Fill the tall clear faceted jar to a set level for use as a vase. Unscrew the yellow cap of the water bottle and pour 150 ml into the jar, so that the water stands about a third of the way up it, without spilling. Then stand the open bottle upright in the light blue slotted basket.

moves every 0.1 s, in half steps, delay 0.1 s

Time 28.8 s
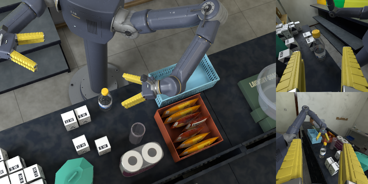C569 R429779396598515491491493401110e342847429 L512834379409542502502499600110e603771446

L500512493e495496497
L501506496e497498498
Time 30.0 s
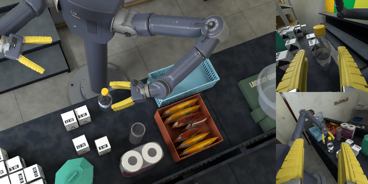C569 R437783394594531490478535409099e343839428 L497844376405529490489500599089e609784435

R546520485575532521494 L457514496499498504489
R543522485572536521500 L464508496
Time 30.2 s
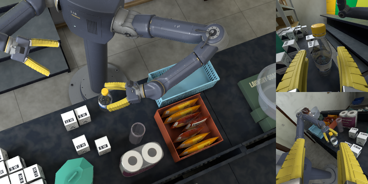C569 R442785392590541490466557425094e345831427 L492846376404526488488500599086e611791430

R543522485571540520495e535440487 L473506497500498500476
R545520487568544521500e540442486 L484504499
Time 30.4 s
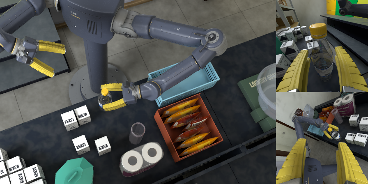C569 R446787391585551491452571449089e348824426 L488847375404526488488500599076e610795426

R546520485565548521495e545440487 L493502500500500500479
R546520485564552523500
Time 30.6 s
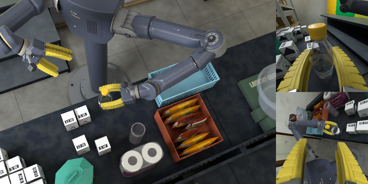C569 R451789389579560491440576476084e353819425 L487847375404526488487500599060e610796424

R546520485561554524495
R544520484557556523500
